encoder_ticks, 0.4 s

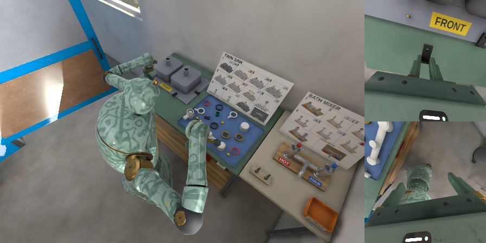R joints 136 50 -87 126 -99 123 -143, 365 -189 292, 0 0 -100, 0 -100 0, 110. L joints 115 143 -94 128 127 -122 68, 143 554 99, 0 -1 -100, 65 -76 0, 21. Torso joints 220. Base. Camera 281 -519 1067, 5 56 -83, 99 -12 -3
3599,2617,1054,3486,922,3447,421,110,3359,3679,983,3506,3496,657,2819,21,220,0,0,2048

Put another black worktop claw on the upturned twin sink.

3598,2618,1053,3485,922,3447,419,110,3358,3678,983,3507,3496,657,2821,13,220,-27,38,2049
